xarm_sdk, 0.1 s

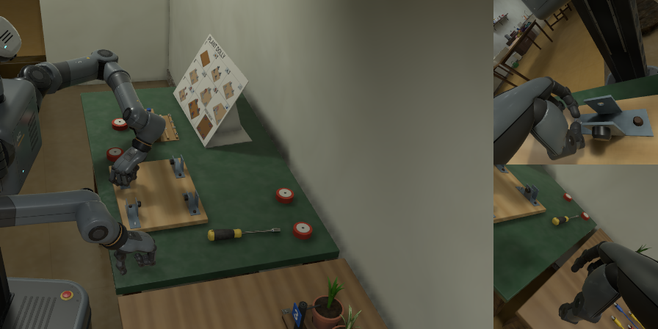R 491 -371 943, 1 0 -100, 87 49 0, 37, tips 17 9 123, 27 83 125, 6 44 75, -13 40 66. L 386 94 832, 1 0 -100, 67 74 0, 0, tips 17 -33 108, 25 -55 109, 6 -44 65, -13 -42 58. Base. Camera 644 -1416 2022, 7 81 -58, 100 -2 9
right.set_servo_cartesian([491.2, -371.3, 943.1, 179.8, 0.3, 119.6])
right.set_gripper_position(331)
right.move_thumb(17.1, 9.4, 123.4)
right.move_index(26.8, 83.0, 125.1)
right.move_middle(5.6, 43.7, 74.7)
right.move_ring(-13.1, 40.1, 66.3)
left.set_servo_cartesian([386.4, 93.6, 832.0, 179.8, 0.3, 137.7])
left.set_gripper_position(2)
left.move_thumb(17.1, -32.6, 107.8)
left.move_index(24.6, -54.6, 108.9)
left.move_middle(5.6, -44.1, 64.7)
left.move_ring(-13.5, -42.2, 58.4)
base.move(0.0, 0.0, 0.0)

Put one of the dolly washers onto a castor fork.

right.set_servo_cartesian([491.3, -371.3, 943.1, 179.8, 0.3, 119.6])
right.set_gripper_position(334)
right.move_thumb(17.0, 9.6, 123.4)
right.move_index(26.5, 82.8, 125.0)
right.move_middle(5.6, 43.7, 74.8)
right.move_ring(-13.3, 40.5, 66.0)
left.set_servo_cartesian([386.3, 93.4, 828.7, 179.8, 0.3, 137.7])
left.set_gripper_position(0)
left.move_thumb(18.2, -37.3, 105.4)
left.move_index(24.6, -51.2, 107.0)
left.move_middle(5.6, -44.1, 65.4)
left.move_ring(-13.3, -42.2, 58.4)
